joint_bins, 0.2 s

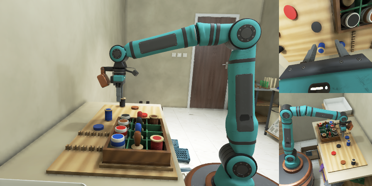R joints 16 1 103 0 76 -9, 642 -166 155, 0 0 -100, 12 99 0, 60. Camera 619 707 366, -9 -97 -21, -100 9 3

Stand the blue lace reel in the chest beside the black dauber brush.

133 142 119 128 123 123 140
